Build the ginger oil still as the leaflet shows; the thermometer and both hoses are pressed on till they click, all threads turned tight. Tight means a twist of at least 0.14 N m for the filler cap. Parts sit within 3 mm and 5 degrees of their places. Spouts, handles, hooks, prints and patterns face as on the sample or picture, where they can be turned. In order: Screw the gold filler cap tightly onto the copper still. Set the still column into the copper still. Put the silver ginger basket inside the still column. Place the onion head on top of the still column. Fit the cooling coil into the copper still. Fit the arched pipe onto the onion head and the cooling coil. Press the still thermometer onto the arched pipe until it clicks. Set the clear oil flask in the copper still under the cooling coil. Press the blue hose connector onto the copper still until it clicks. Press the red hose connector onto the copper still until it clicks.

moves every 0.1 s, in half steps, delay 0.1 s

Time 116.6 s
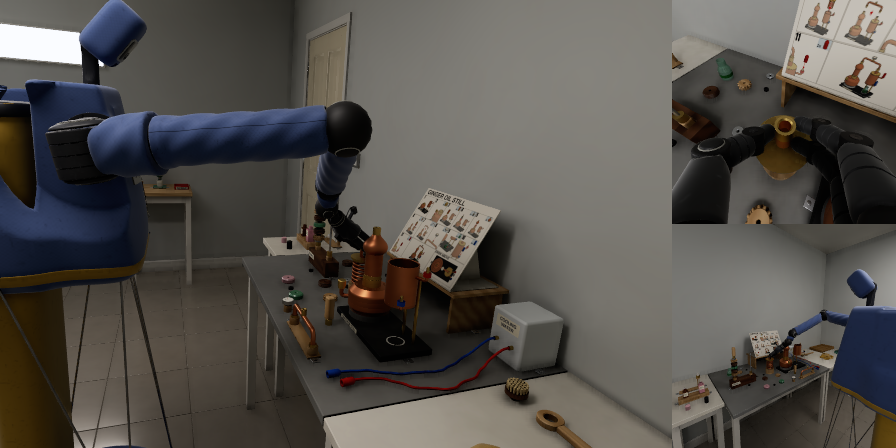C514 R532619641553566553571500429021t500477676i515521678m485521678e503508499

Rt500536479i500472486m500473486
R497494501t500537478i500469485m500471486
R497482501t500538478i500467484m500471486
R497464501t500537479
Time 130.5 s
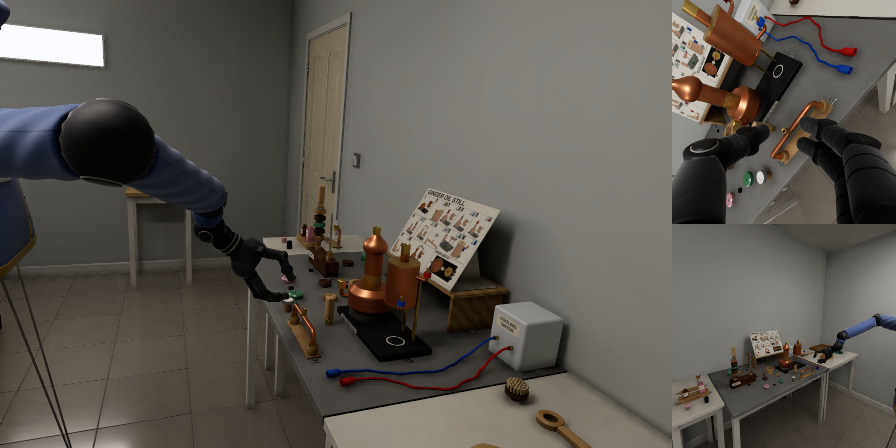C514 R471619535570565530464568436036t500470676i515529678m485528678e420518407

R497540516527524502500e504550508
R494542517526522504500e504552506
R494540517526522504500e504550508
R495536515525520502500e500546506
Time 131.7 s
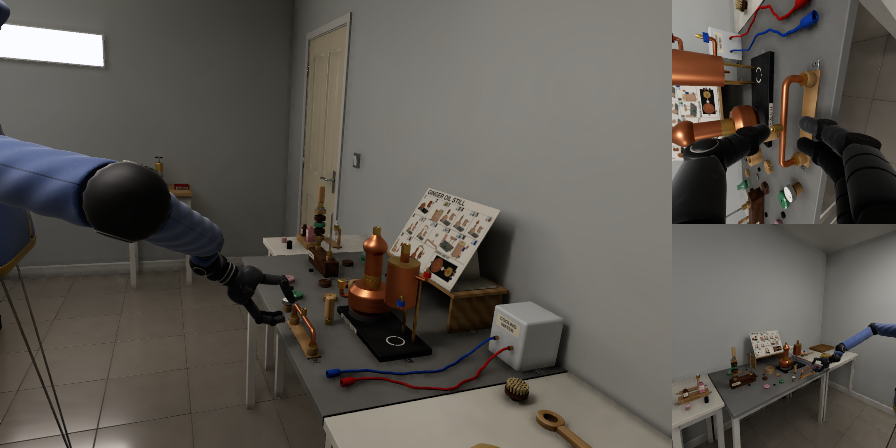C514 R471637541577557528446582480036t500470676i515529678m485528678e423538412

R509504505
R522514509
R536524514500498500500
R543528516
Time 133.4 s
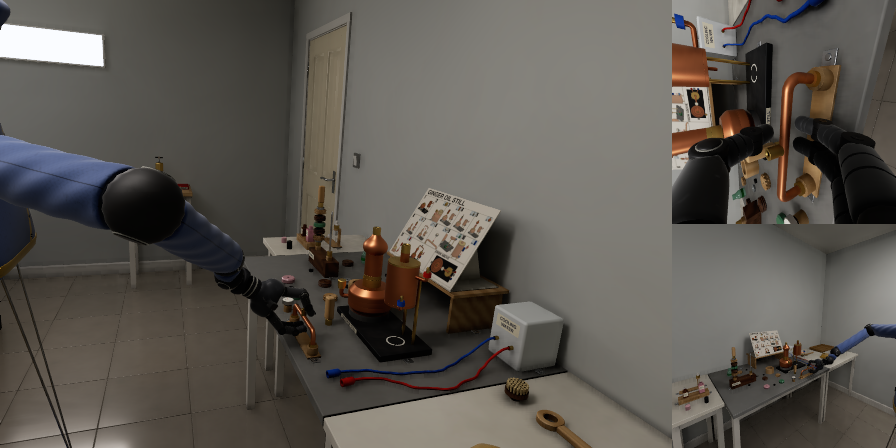C514 R485648546577557529446582480024t500476676i515522678m485522678e425541420

Rt500504500i500495500m500495500
Rt500504500i500495500m500495500
Rt500504500i500495500m500495500
Rt500504500i500495500m500495500
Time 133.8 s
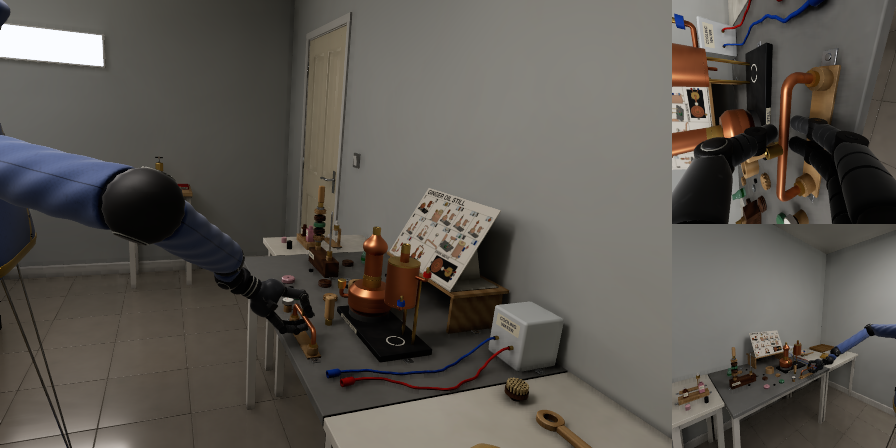C514 R485648546577557529446582480015t500480676i515517678m485518678e425541420

Rt500504500i500499500m500495500
Rt500514494i500488495m500489495
Rt500530484i500476488m500477488
Rt500540473i500467481m500467481
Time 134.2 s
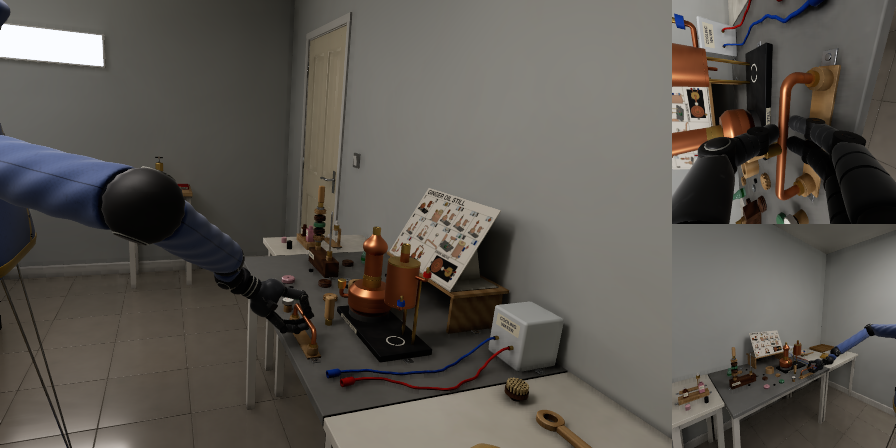C514 R485648546577557529446582480009t500483677i515515678m485514679e425541420

R497488501t500539475m500468482
R497470501i500467482m500467482
R497456501
R497448501
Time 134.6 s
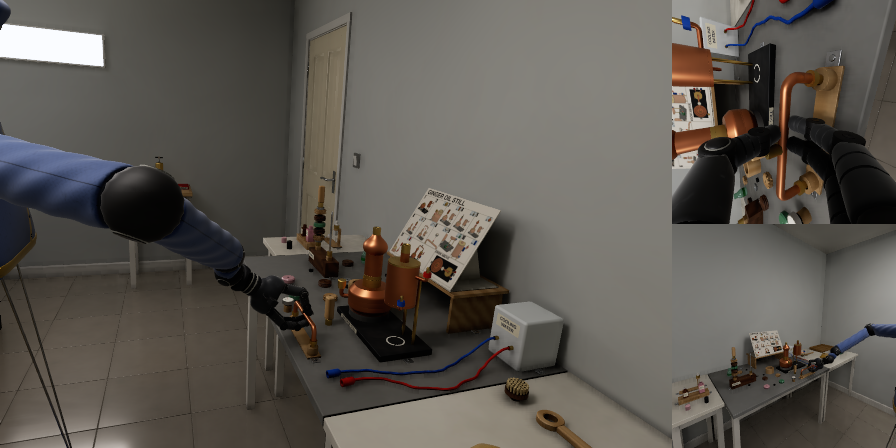C514 R485644546577557529446582480006t500485675i515514677m485514678e425540419

R497456501
R497476501
hold
hold
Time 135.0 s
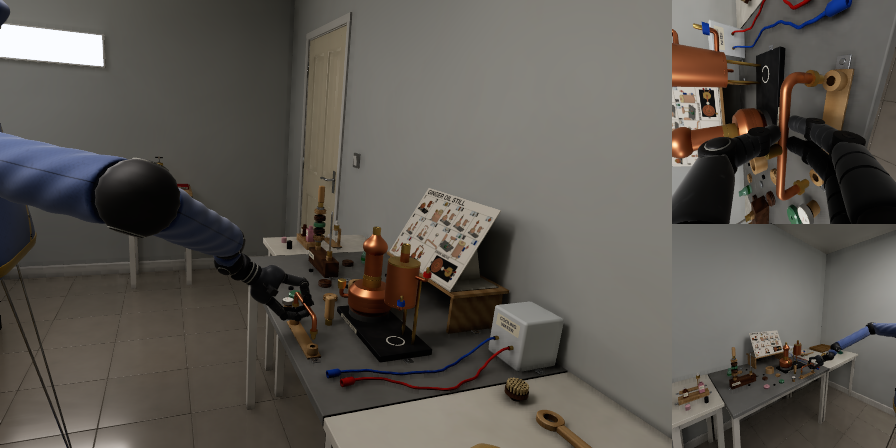C514 R485638546577557529446582480006t500485675i515514677m485514678e424537417

R507480504e502490501
R517460507e503478503
R530438512
R540424513
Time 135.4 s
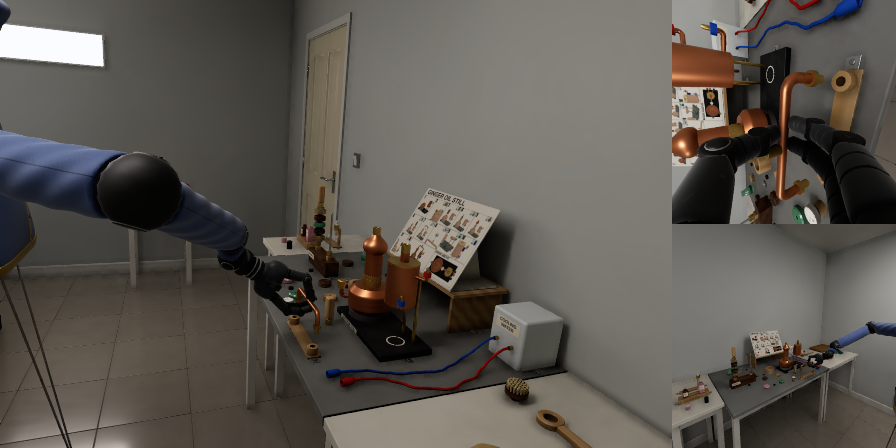C514 R488633547577557529446582480006t500485675i515514677m485514678e425535418

R546414515501500498500
R549404518e502460507
R549402518e505456512
R551400519e500456513
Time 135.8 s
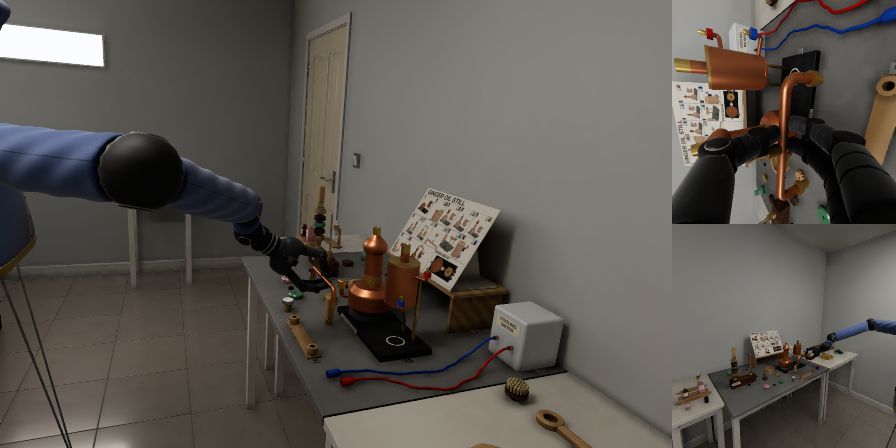C514 R497617550577556529447583480006t500485675i515514677m485514678e425527419

R551402517e500458513
R551402517e501460515
R551400519e501460517
R549402518503500499500e504462520
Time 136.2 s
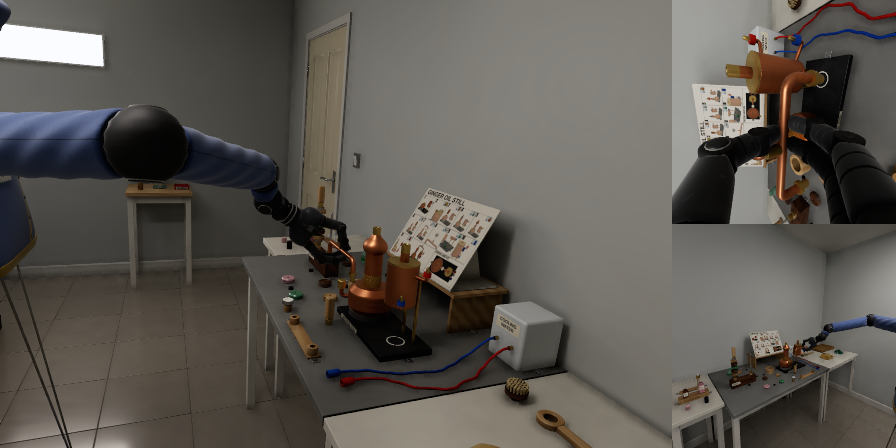C514 R511594554577557529447582480006t500485675i515514677m485514678e426517422

R549402518e502464520
R551400519e501464521
R549404518e502464526
R553406519
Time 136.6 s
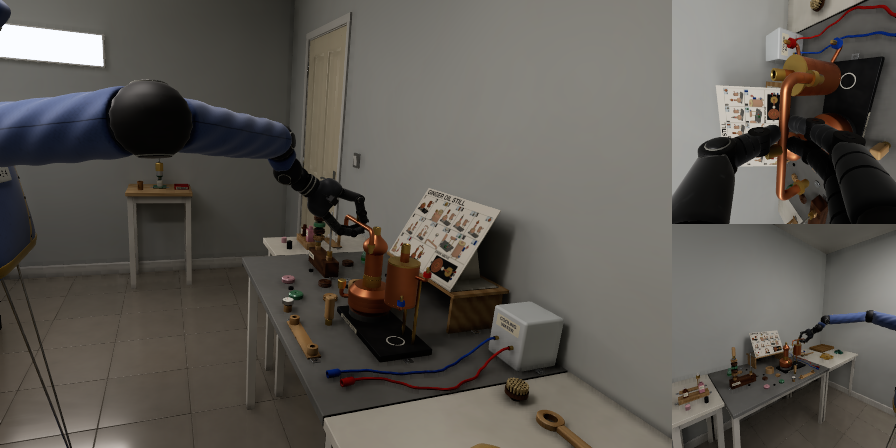C514 R521576557577556530447583481006t500485675i515514677m485514678e426508426

R567424522
R578448525501500498500
R576482525
R564508523e513516544
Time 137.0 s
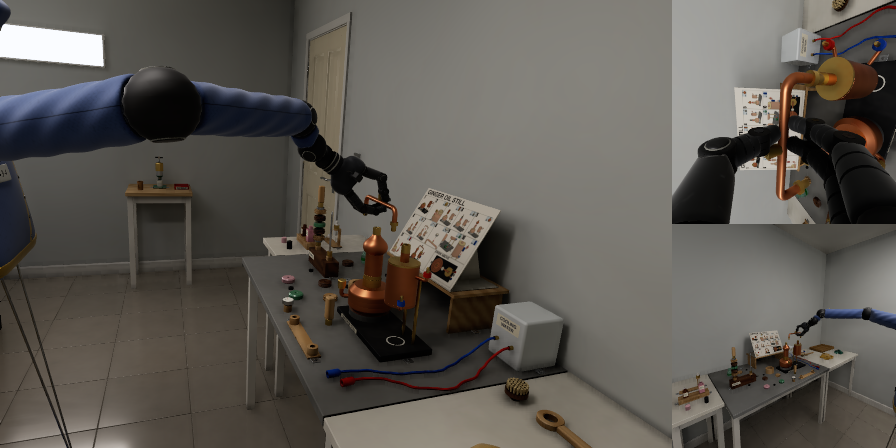C514 R538560562577556530447583481006t500485675i515514677m485514678e427502435

R538524512e510518528
R511526506
R497518501
R496506501
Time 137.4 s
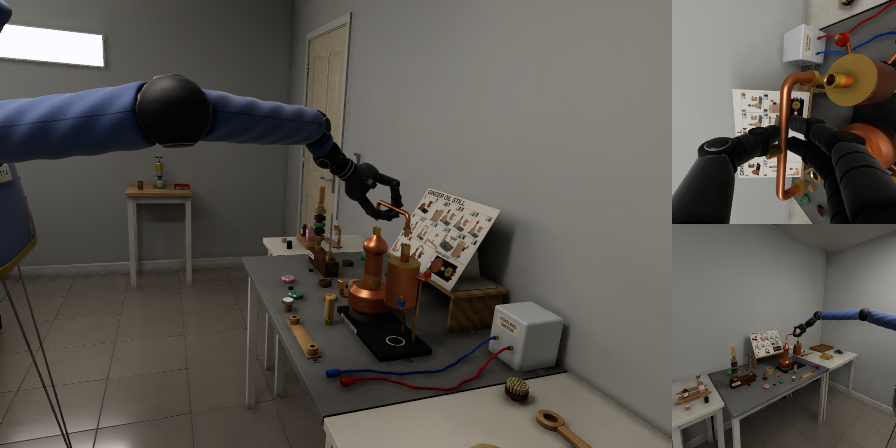C514 R546565565577556530447583481006t500485675i515514677m485514678e429504441

hold
hold
hold
R497498501
hold
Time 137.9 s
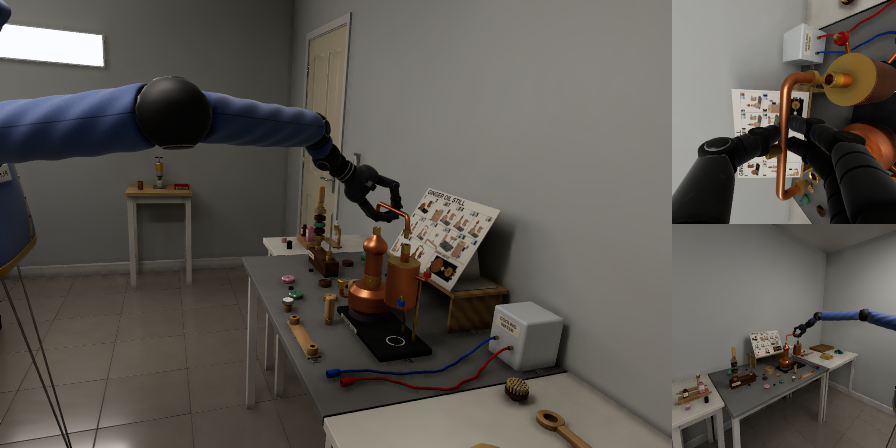C514 R546566565578555530448583481006t500485675i515514677m485514678e429505441

R497500501
R499502502m500466481
R499504502
R499504504
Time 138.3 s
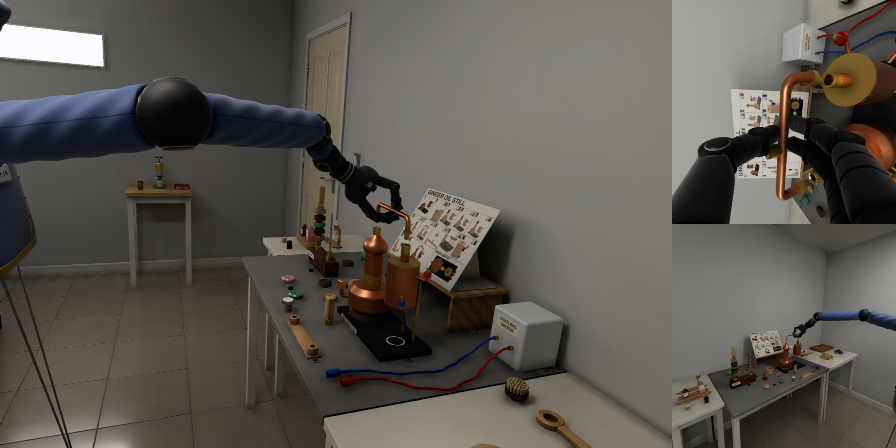C514 R546567565578556530448583481006t500485675i515514677m485514678e430506441

R497506503
R497506501
R497506501
R497506501
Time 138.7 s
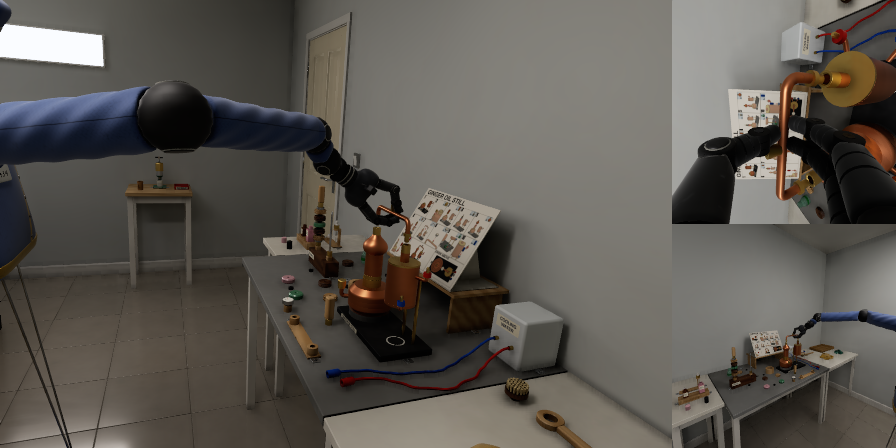C514 R546569565578556530448583481006t500485675i515514677m485514678e430507441

R496506501
R496506501
R496506501
R497508501
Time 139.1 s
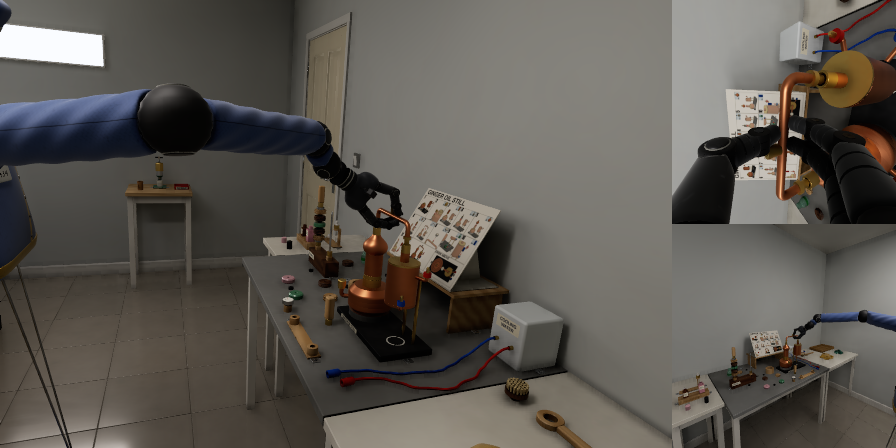C514 R546571565578555530448583481006t500485675i515514677m485514678e430508441

R497508501
R497508501
R496506501
R496506501
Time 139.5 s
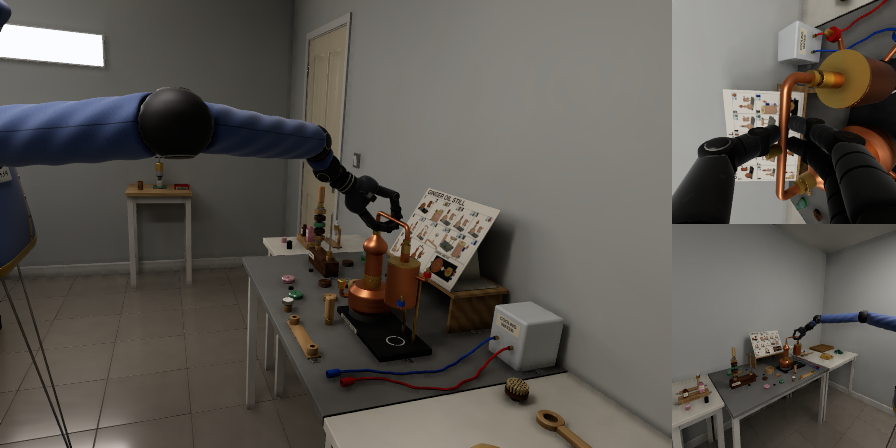C514 R546574565578556530448583481006t500485675i515514677m485514678e430509441

R497506501
R497508501
R496510501
R497514501
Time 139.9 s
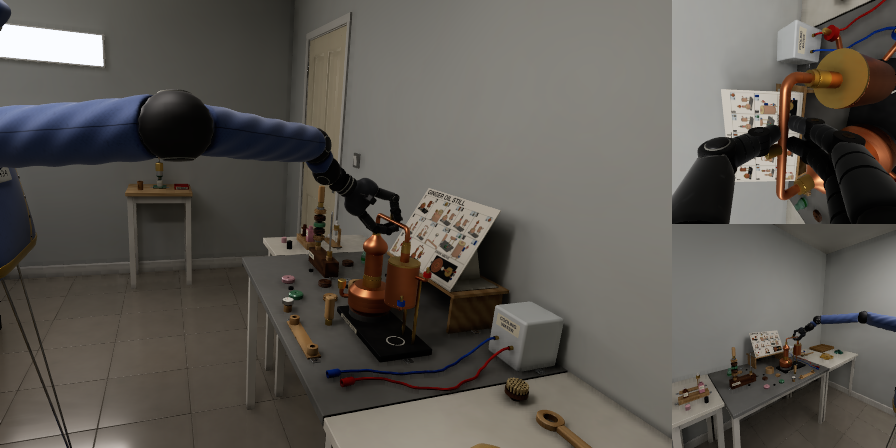C514 R546575565578555530448583481006t500485675i515513677m485513678e430510441

R497498501500500500500
hold
hold
hold
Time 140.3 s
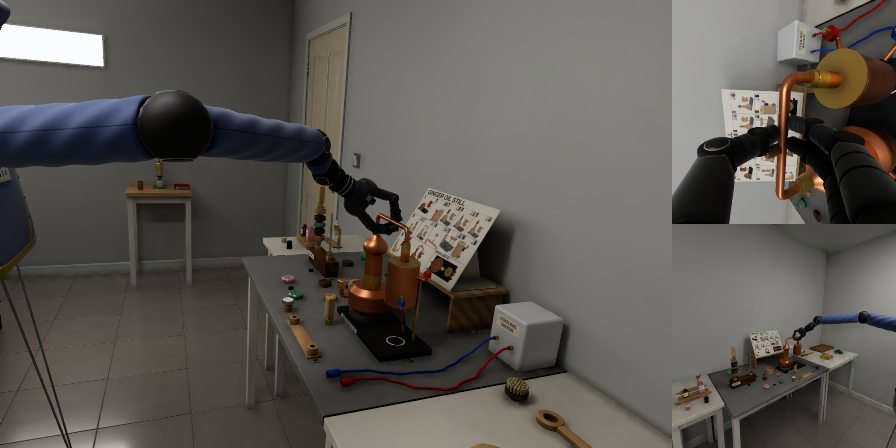C514 R546575565578555530448584482006t500484675i515513677m485513677e430511441

hold
hold
R496498501499500502500t500532482i500474487m500473485
Rt500513495i500489496m500489496
Rt500499500i500501500m500501500
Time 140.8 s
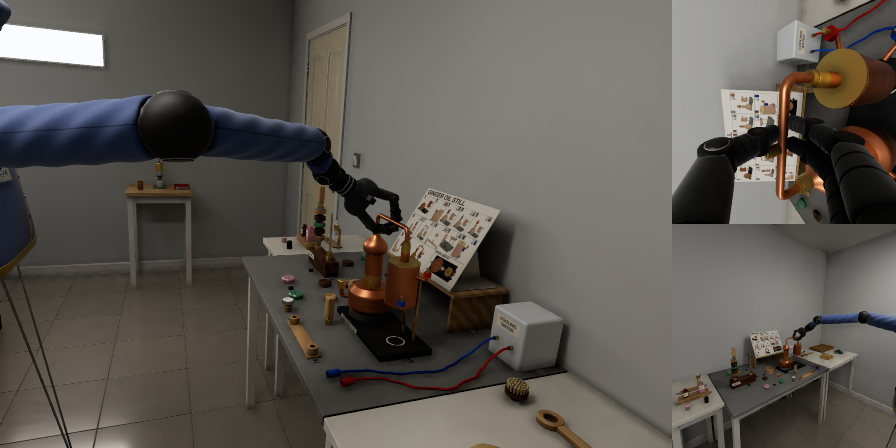C514 R546575565578555530448583481006t500484675i515513677m485513677e430511441

R497498501t500498500i500502500m500502500
Rt500498500i500503500m500503500
Rt500497500i500504500m500504500
hold
Rt500498499
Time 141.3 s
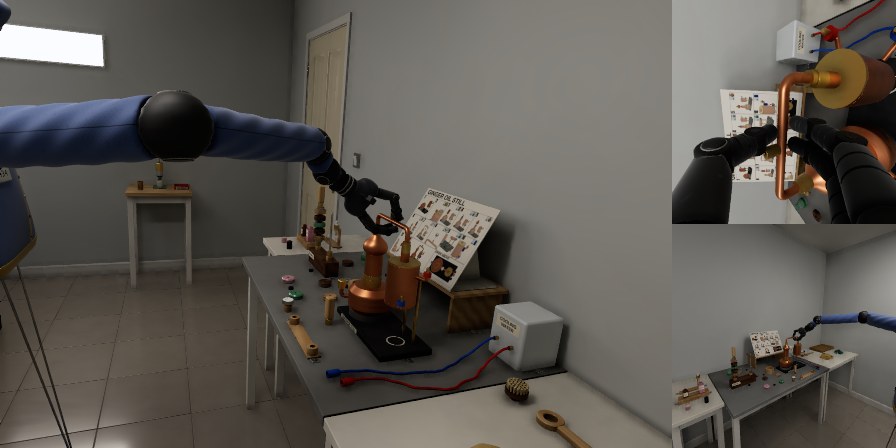C514 R546575565578556530448583481014t500480676i515516678m485517678e430511441

hold
Ri500503500m500503500
R496494501t500497501i500506500m500505500
R487488496t500493501i500509500m500509500
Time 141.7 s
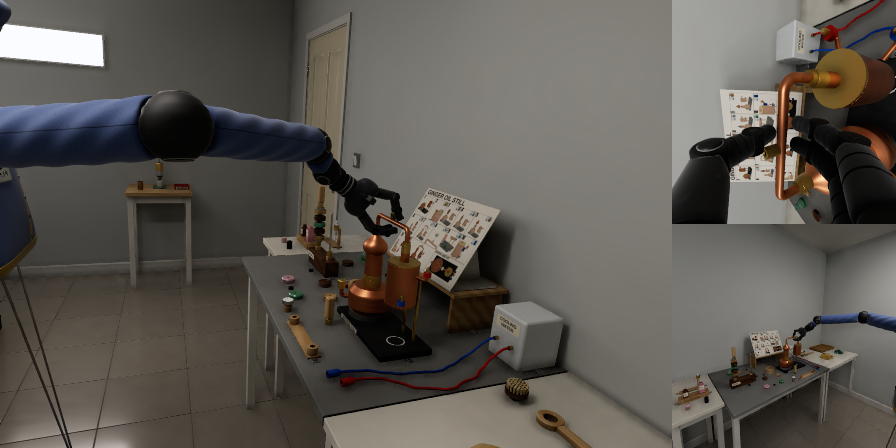C514 R546575565578556530448583481019t500478675i515520678m485520678e430510441

R475480492t500493501i500508500
R460468487m500505500
R449462481
R449464483
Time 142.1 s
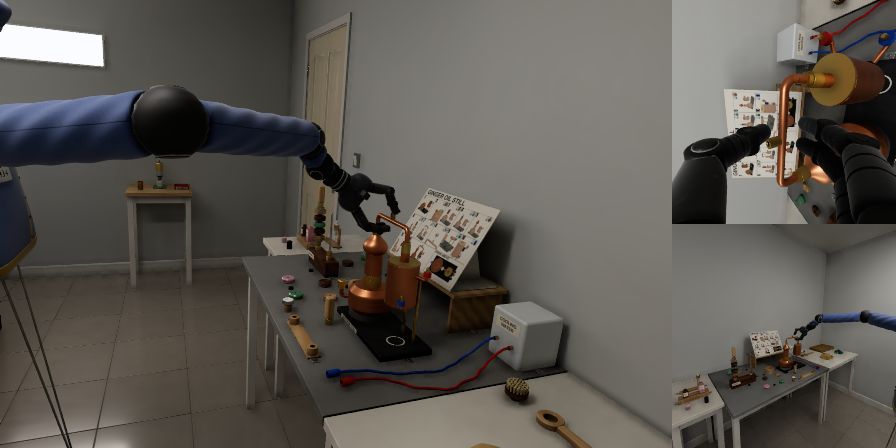C514 R540571562578555530448583481034t500471676i515528678m485528678e429509437

R460470487
R477480495
hold
hold
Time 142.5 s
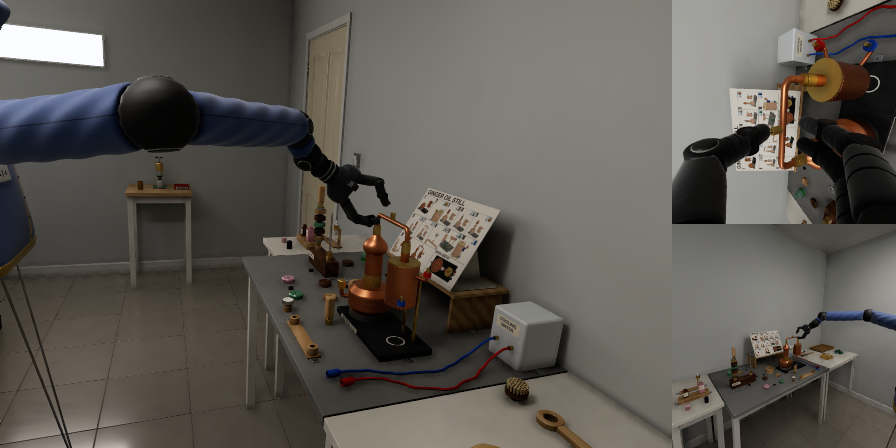C514 R533566560578555530448583481035t500471676i515529678m485528678e427506432

R492504506496494501500t500496500i500504500m500504500
R482508509493488502500t500488500i500511500m500511500
R475514513489482501500e499500496
R469518517487476502500t500493500e499494497
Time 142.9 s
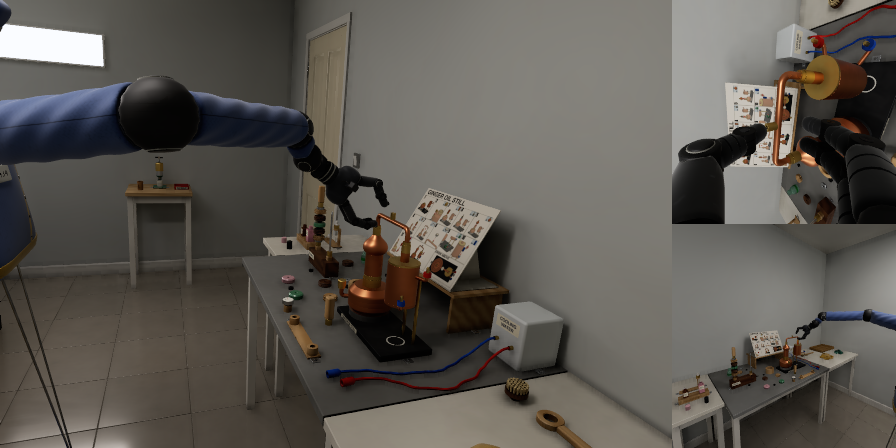C514 R532568561576557532448582477044t500466676i515533678m485532678e427506431

R464522522484472503500e499498497
R464526522482470503500
R463528524480468502500
R461528523480468502500
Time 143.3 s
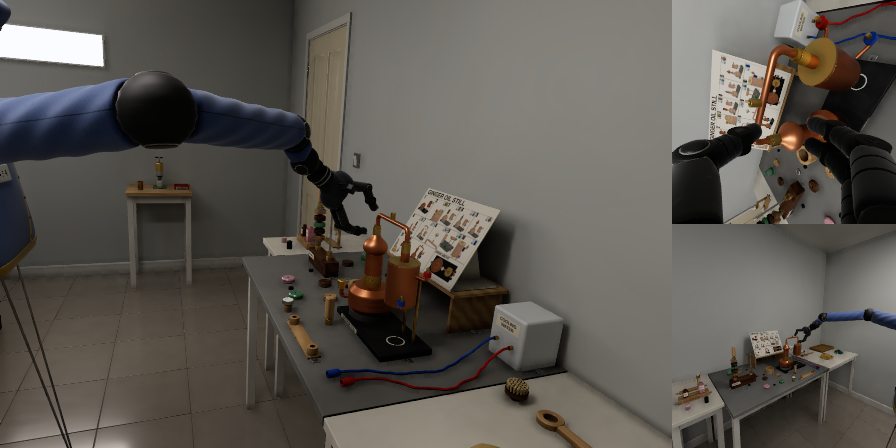C514 R525574565567563540454577455057t500459676i515539678m485539678e427504430

R461526523482470503500
R461526523482470505500
R461526523482468505500
R460528525480468502500
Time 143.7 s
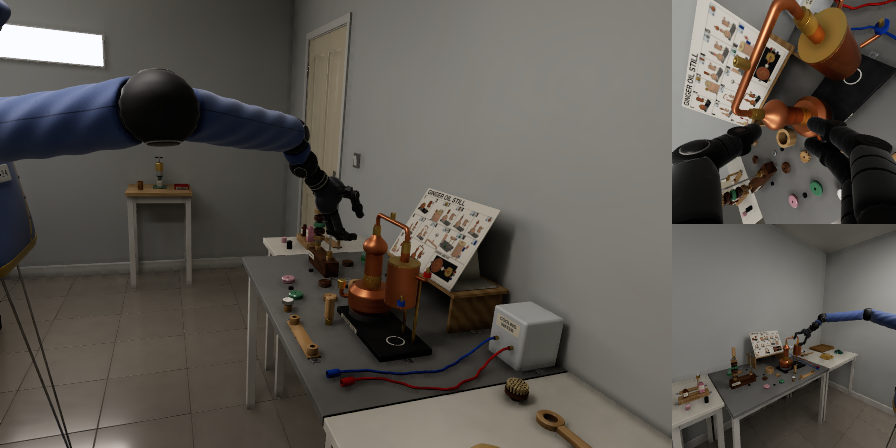C514 R516581570556570544465568435057t500459676i515539678m485539678e427503432

R462528526480468502500
R462528526482470505500
R463528524482470505500e506492533
R461528523480468502500e506488540
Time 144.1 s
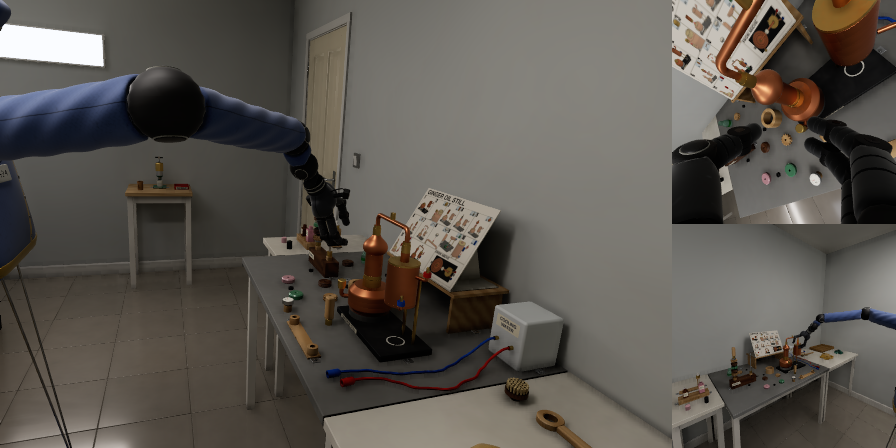C514 R509588575543578546481557420057t500459676i515539678m485539678e428502437

R461530523480468502500e507494542
R460534525482470505500e508496547
R462540526482470505500
R462542526480468502500
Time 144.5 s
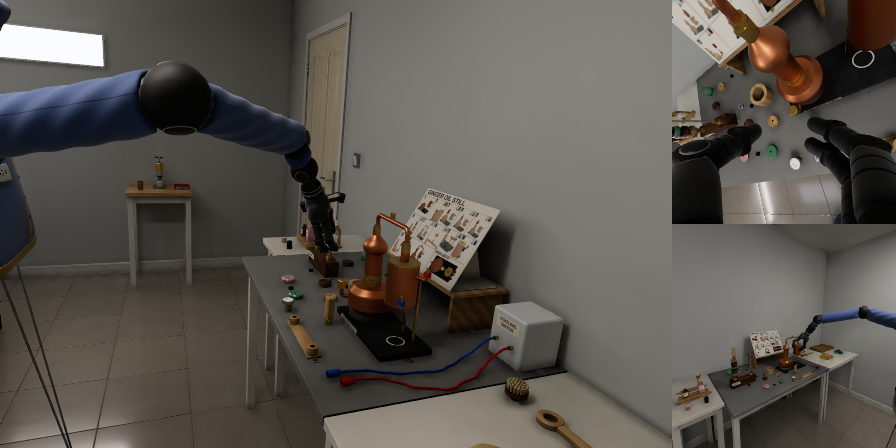C514 R500596580531585543500545411057t500459676i515539678m485539678e429499445

R461546523480470502500
R460548527480470502500
R462550526480470504500
R462550526480470504500
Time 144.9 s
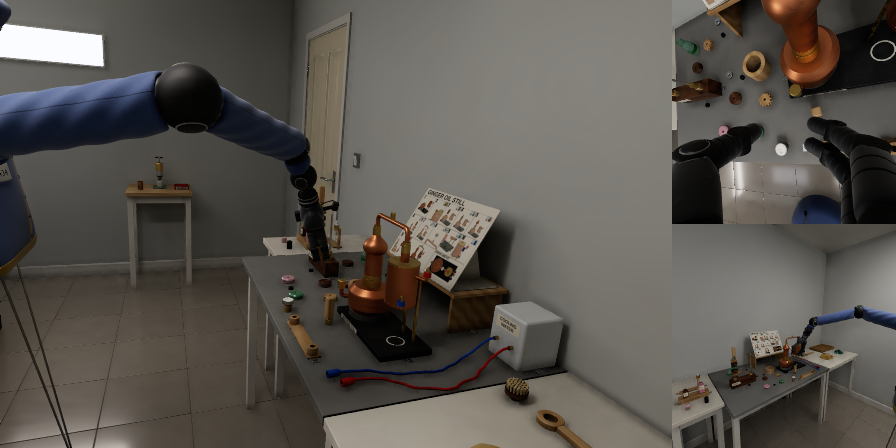C514 R492607585520591536520532407057t500459676i515539678m485539678e430498457

R460550525482470503500
R460550525482468503500
R460550525480468502500
R462550528480470502500
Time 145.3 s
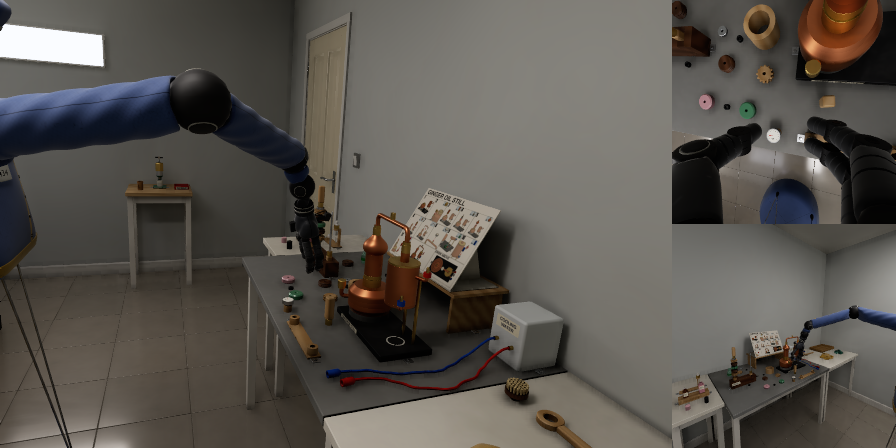C514 R484619590510596527541520411057t500459676i515539678m485539678e431499472

R460552527480470502500
R460552525480470502500
R460552525480470502500
R462550526480470502500
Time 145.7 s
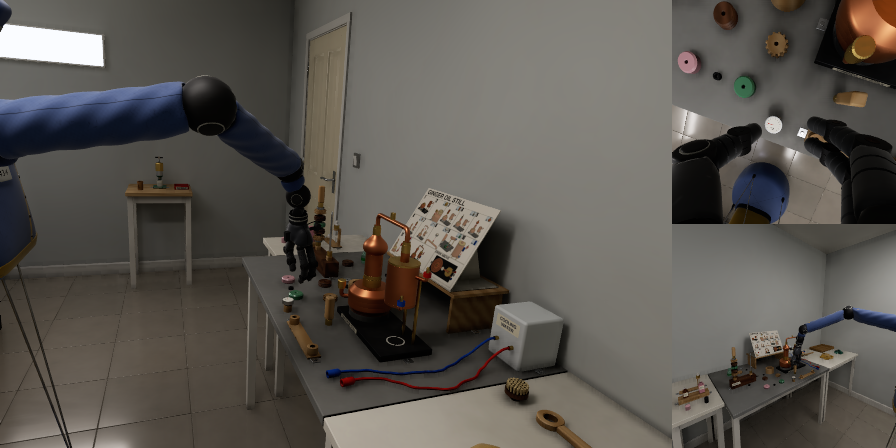C514 R477629595504599516558510419057t500459676i515539678m485539678e430501489

R465544524482472503500
R468538521485476501500
R474528515489482501500
R482518509494488500500
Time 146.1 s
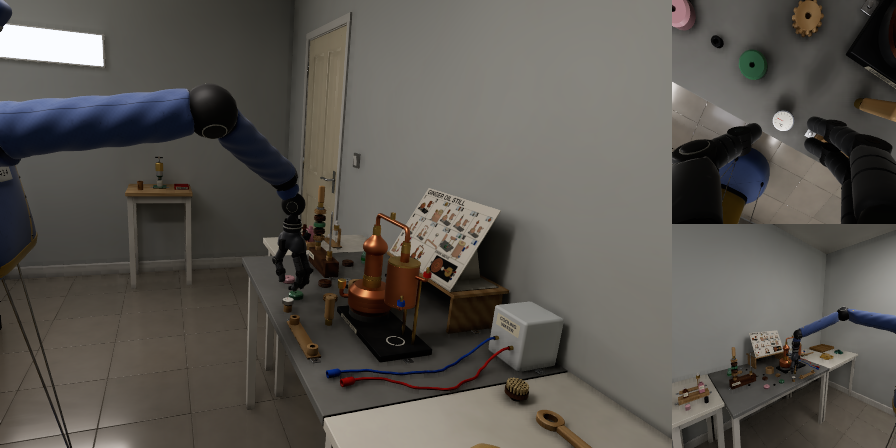C514 R470640600500600503575502433057t500459676i515539678m485539678e426504507

R491508503496494501500
R495504503
hold
hold
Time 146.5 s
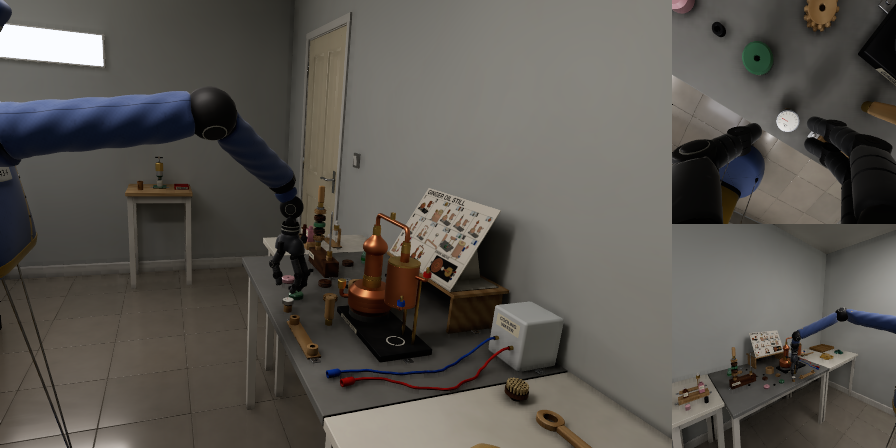C514 R468642601499600500577500437057t500459676i515539678m485539678e425505512

hold
R499512497
R499532496
R499546496
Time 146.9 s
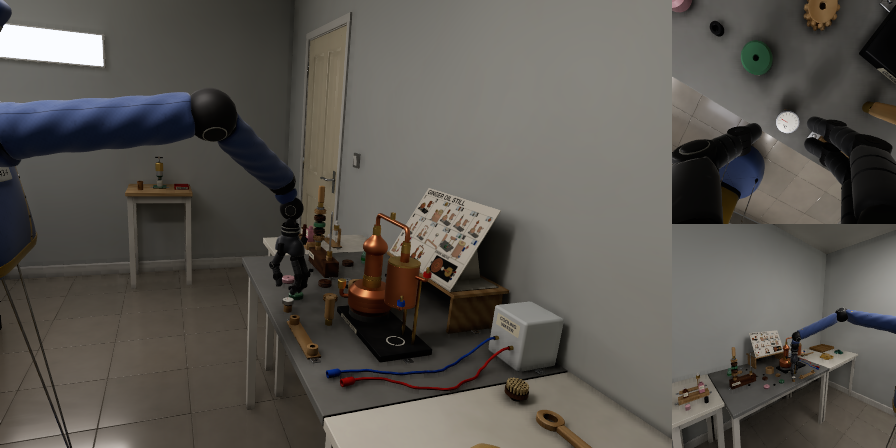C514 R468645600499600500577500436057t500459676i515539678m485539678e425506512

R499548497501500498500
R498542499
R497530501
R497514501
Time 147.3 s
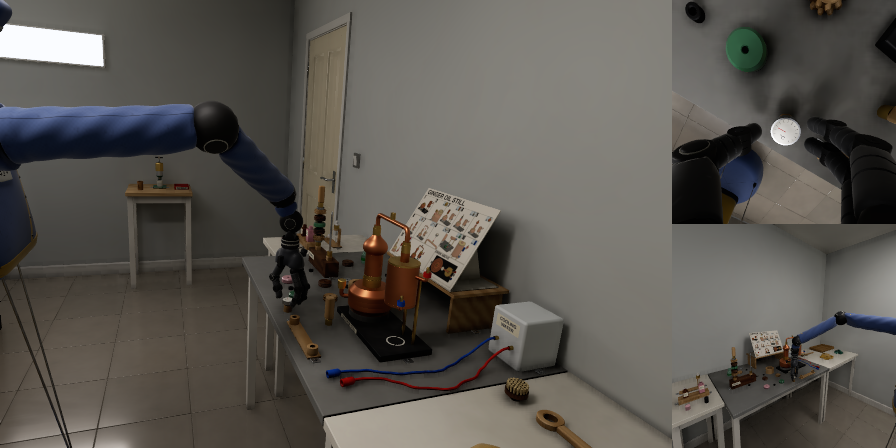C514 R469655600500600500577500436057t500459676i515539678m485539678e426513513

hold
hold
Rt500504500i500496500m500496500
Rt500511500i500488500m500488500
Rt500512500m500488500
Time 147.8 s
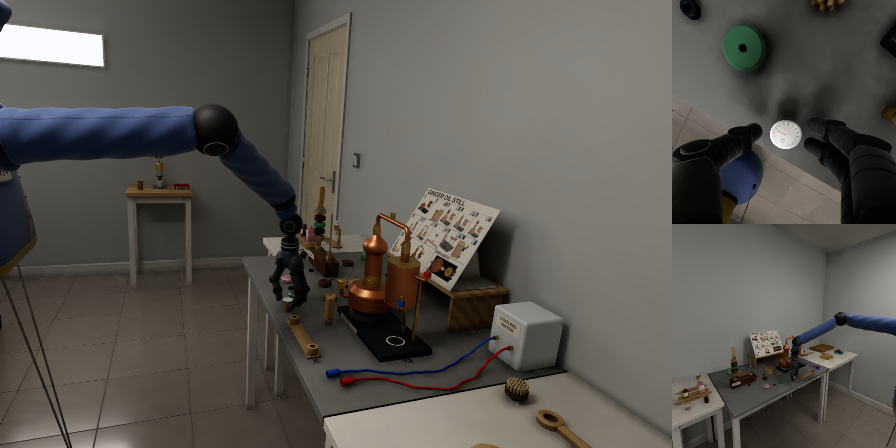C514 R469656600500600500577500436053t500461676i515538678m485537678e426514513

Rt500512500i500488500m500488500
hold
Rt500509497i500492498m500492498
Rt500525489i500481493m500481493
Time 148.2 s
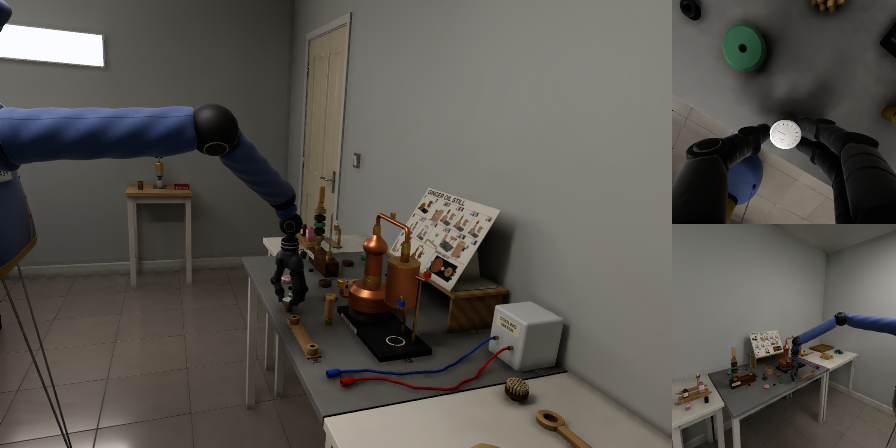C514 R469656600500600500577500436032t500472677i515527678m485526679e426514513

Rt500539479i500469486m500469486
R497494501t500540478i500467485m500468485
R497480501t500540478i500465485m500466485
R496466501
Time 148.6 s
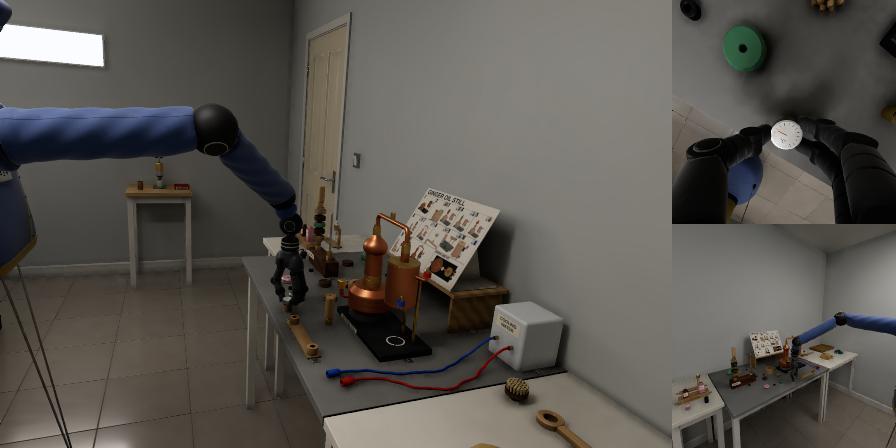C514 R469656600500600500577500436027t500475675i515526678m485524677e426514513

R496454501
R497452501i500465484
R499468502
hold
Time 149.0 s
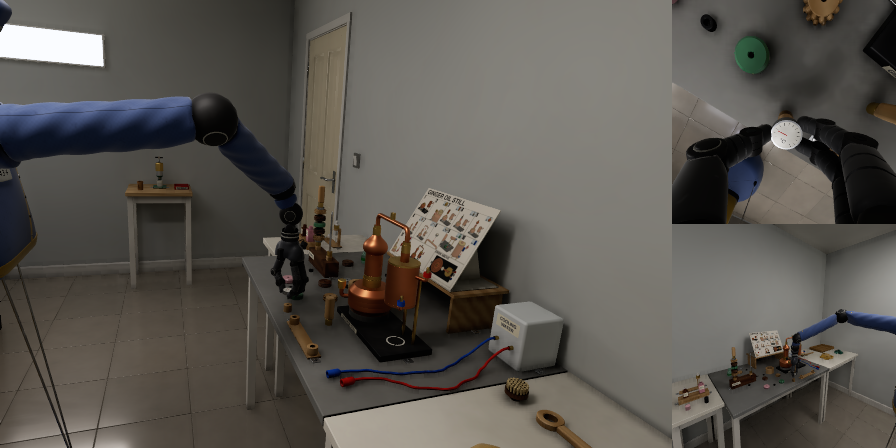C514 R469647600500600500577500436027t500475675i515526678m485524677e426508512

R497498501
hold
R496494499
R495482490
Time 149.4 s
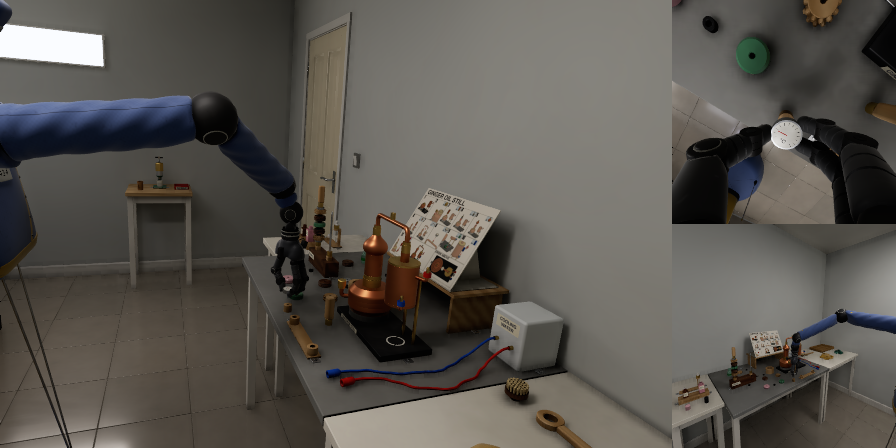C514 R469647600500600500577500436027t500475675i515526678m485524677e426508512

R492464480
R487444468
R484430457e500446460
R485418449498502499500e497438451
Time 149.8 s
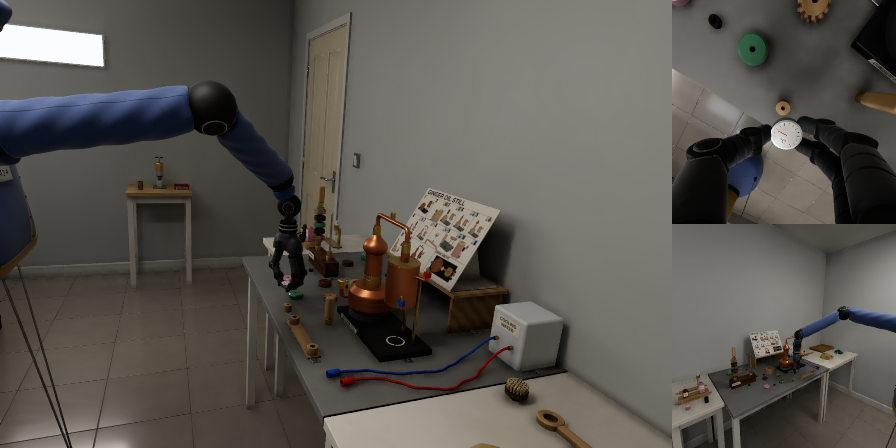C514 R467638594501600500577500436027t500475675i515526678m485524677e426502506

R482410446
R480408445
R482408446
R482408446
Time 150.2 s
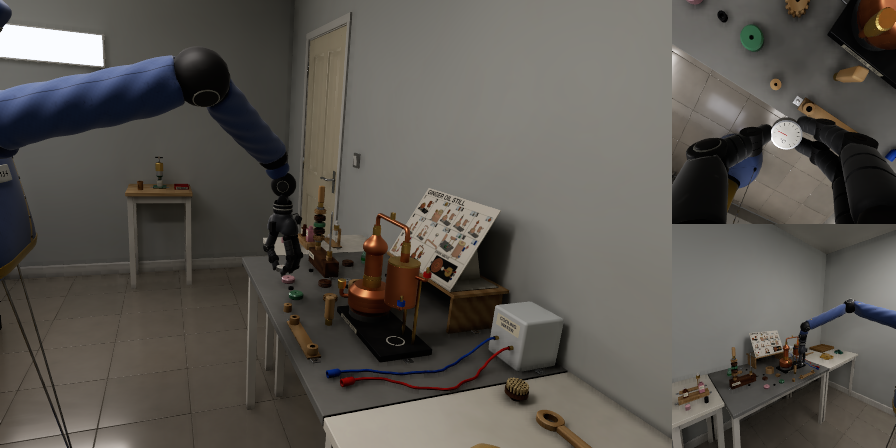C514 R464622584501600500577499436027t500475675i515526678m485524677e425487492

R482408446498500499500
R482408446
R482408446
R482406446
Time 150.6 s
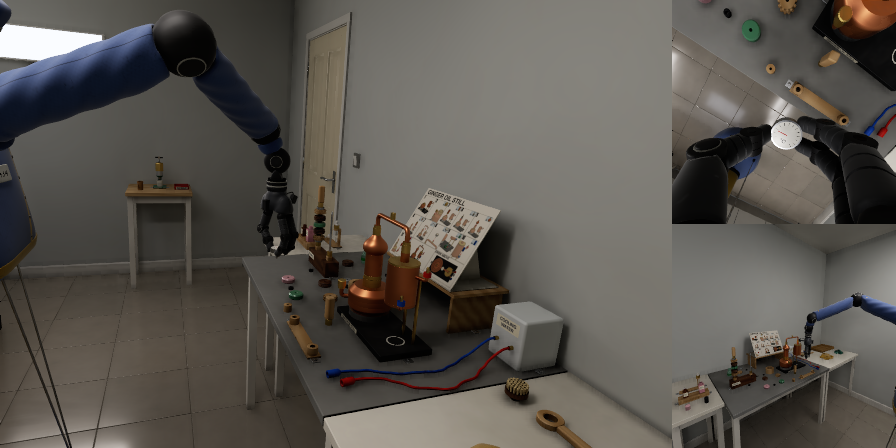C514 R460600570502600500577498436027t500475675i515526678m485524677e422473477

R482406446497502501500e472444449
R480408445e470444450
R480408445
R482406446498500499500
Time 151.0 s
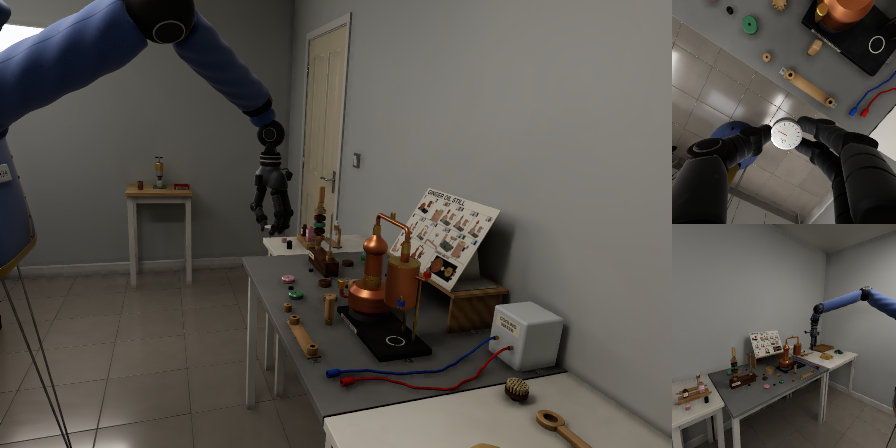C514 R456581558502600500576498435027t500475675i515526678m485524677e416460464

R482406446
R482408446
R482410446497500501500
R482416452e464460463
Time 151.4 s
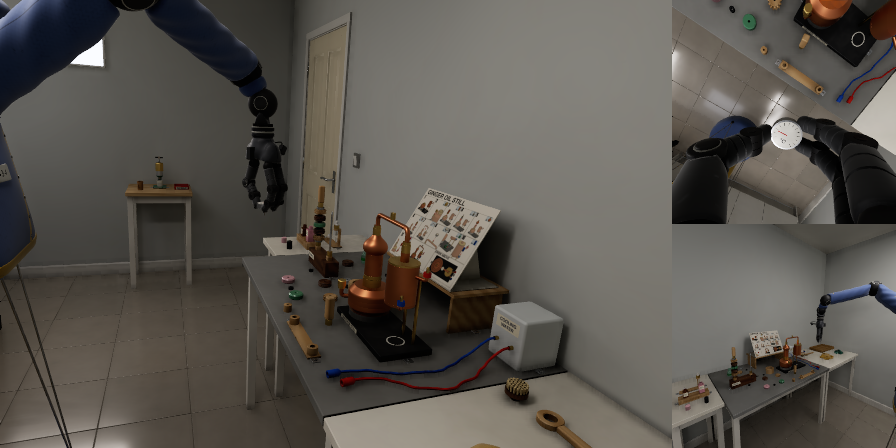C514 R453564548503600500576497435027t500475675i515526678m485524677e408450450

R486428460e467464472
R489444469
R490462480498500499500
R494480492t500539480i500464484
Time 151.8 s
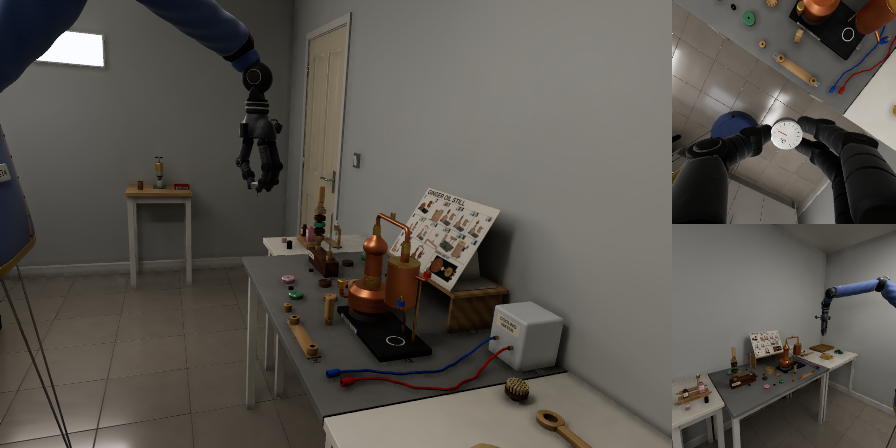C514 R450548538503600499576497435027t500475675i515526678m485524677e400442442

R496492499
hold
hold
B501500500
